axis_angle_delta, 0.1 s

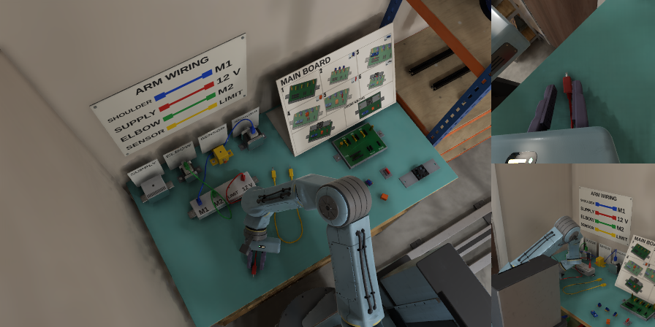R 170 -352 26, 50 64 -58, 79 -61 0, 26. Base. Camera 267 -184 1306, -18 -33 -93, -87 50 -1

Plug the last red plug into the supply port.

position: 0.2 0.5 -1.1; rotation: -0.56 0.83 0.07 0.1
base: 0.0 0.0 0.0
